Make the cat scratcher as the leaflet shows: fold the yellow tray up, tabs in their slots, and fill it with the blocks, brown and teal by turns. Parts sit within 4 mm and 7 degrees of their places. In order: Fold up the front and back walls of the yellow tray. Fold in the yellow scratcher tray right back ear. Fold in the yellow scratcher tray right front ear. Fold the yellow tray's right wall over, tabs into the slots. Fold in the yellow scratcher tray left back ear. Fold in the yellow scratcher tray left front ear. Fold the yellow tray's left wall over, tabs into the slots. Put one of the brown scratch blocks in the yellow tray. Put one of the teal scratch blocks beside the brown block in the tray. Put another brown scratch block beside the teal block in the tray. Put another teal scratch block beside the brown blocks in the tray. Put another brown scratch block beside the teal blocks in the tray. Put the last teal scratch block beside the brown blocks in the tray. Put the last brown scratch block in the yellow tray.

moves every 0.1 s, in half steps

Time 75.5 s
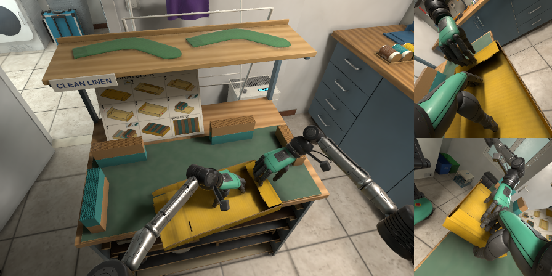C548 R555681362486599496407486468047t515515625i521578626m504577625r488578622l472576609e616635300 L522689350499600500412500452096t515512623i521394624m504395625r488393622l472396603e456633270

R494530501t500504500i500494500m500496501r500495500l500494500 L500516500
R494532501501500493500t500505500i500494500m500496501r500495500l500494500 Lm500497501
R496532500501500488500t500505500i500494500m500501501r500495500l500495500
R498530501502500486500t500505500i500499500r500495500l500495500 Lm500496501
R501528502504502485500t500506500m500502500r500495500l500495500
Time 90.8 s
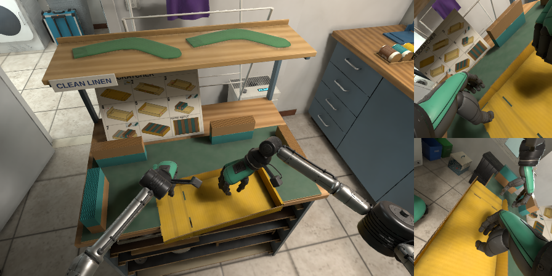C548 R524685352504600501402504480020t515529625i521564625m504565626r488565621l473567609e605634302 L471676356499600507504507400060t515491624i521415625m504415625r488415622l473417611e434624252

R498570501 L432518505504456500500
R498540501 L461532502501474502500
L485552500e505512502
R505520502i500503501 L499556489
L508534465
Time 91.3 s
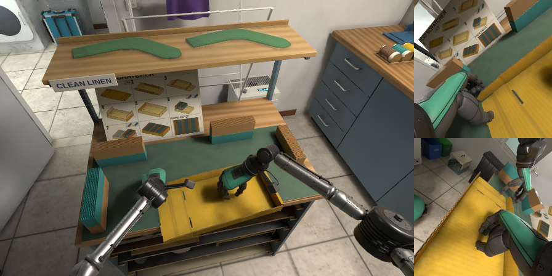C548 R523690352502600501402503480019t515529625i521562625m504563625r488565621l473567609e603638300 L464685355498600508520508402060t515491624i521415625m504415625r488415622l473417611e434627251

Ri500504501 L519510445
Rm500502500 L539498438
Ri500505501 L562498447500500500500
L579498470
Ri500505502m500501501 L585500498e520506535
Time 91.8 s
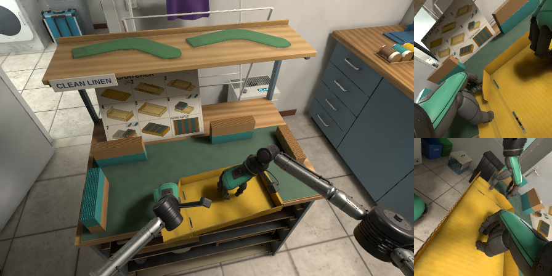C548 R523690352503600501402503480019t515529625i521563624m504565625r488565621l473567609e603638301 L477686342498600509520509402060t515491624i521415625m504415625r488415622l473417611e430628245

Ri500505502 L584502525i501501500
Rt500500499i500506502 L570504547i501501500
L552504560
Ri500507502 L530502555
L513502534
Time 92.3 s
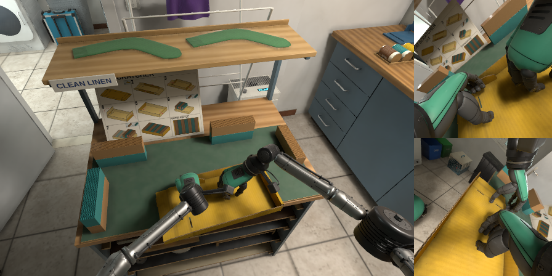C548 R523690352502600501402502480019t515529624i521562625m504564625r488565621l473567609e604638301 L491686352498600508520508402059t515491624i522416625m504417625r488415622l473417611e441631259

Rt500500501i500508502 L496502502
L480500465
L454496444
Ri500509502 L426488444i499499500m500499500e444478431
L424476449511500504500
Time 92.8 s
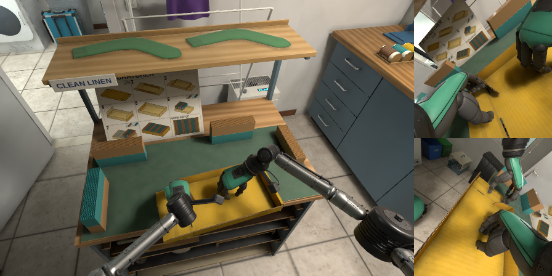C548 R523690352502600501402502480019t515530624i521563625m504565625r488565621l473567609e604638301 L481684343497600509520509402060t515491624i521416625m504416625r488415622l473417611e434629250

R503520501 L451458446535500510500
Rt500499500i500510503 L485450430546500509500
L497452413534500506500
L502472404
L515500409
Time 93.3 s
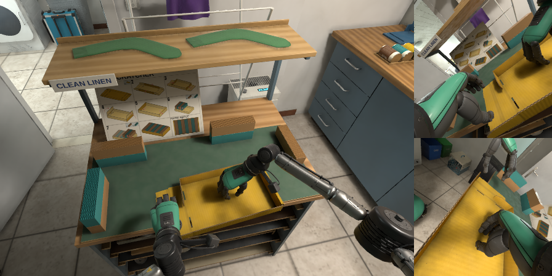C548 R523690352502600501402502480020t515529624i521563625m504565626r488565621l473567609e604638300 L477674323493594534519534408060t515491624i521416625m504415625r488415622l473417611e423625228

Ri501511502m500499500 L518530434
L506554475498500501500
Ri501512502 L489554514
L477530546e502504519
L480506567e508502536
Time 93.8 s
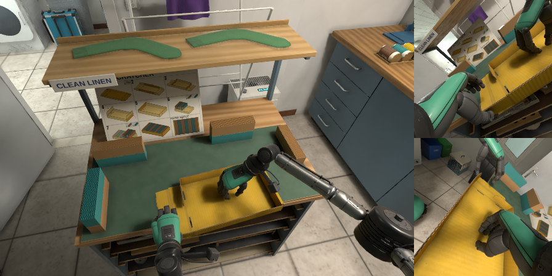C548 R523690352502600501402502480019t515529624i521563625m504564625r488565621l473567609e604638300 L476683322493594533519534408060t515491624i521416625m504415625r488415622l473417611e423627225

Ri500513502 L496496581e514506555
L521498583
L544498577
L564500557
Ri500513503 L579500532t500499500
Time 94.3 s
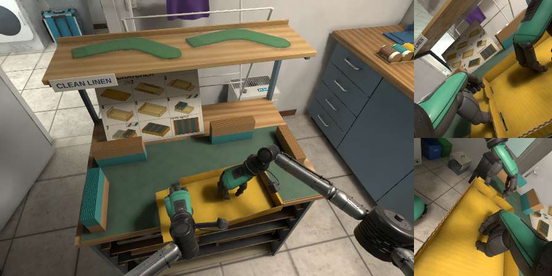C548 R523690352502600501402502480020t515529624i521563625m504564625r488565621l473567609e604638301 L486682339492594533519534408061t514491624i521416625m504415625r488415622l473417611e429631242

Rt500501500 L580502507
Ri500514503 L571504487t501499500
Ri500514502m500500499 L553506480499500498500t501499500e516510519
L528506485
L499488498507500501500t501500500
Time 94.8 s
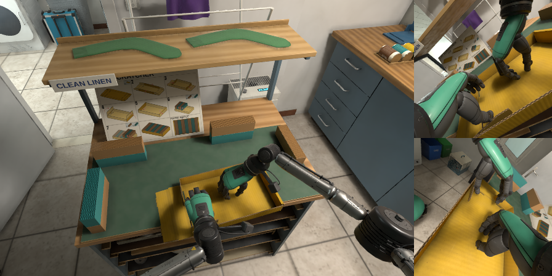C548 R524690352502600501402502480019t515530624i521564625m504564625r488565621l473567609e604638300 L500682335493594533519534408059t515490624i521416625m504415625r488415622l473416611e436635250

Rt500499500 L475456507525500506500
Rm500500501 L457436487542502509500
Ri501514503 L449444433549508510500
L438472390549510510500t500501500
L419502383545512508500
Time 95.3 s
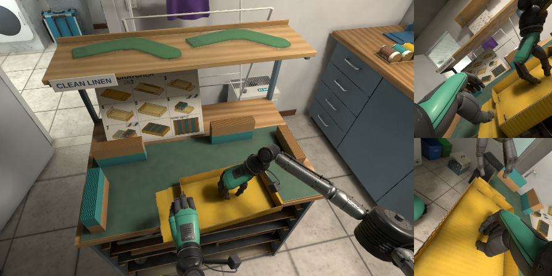C548 R524690352502600501402502480020t515529624i521564625m504564626r488565621l473567609e604638301 L488670322489575565512566425060t515490624i521415625m504415625r488415622l473416611e426632231

L411530407540510506500
L419560440536508506500
L442578470534504506500e501512478
Ri500515502 L466584489531502505500e511540519
L487564500526502503500
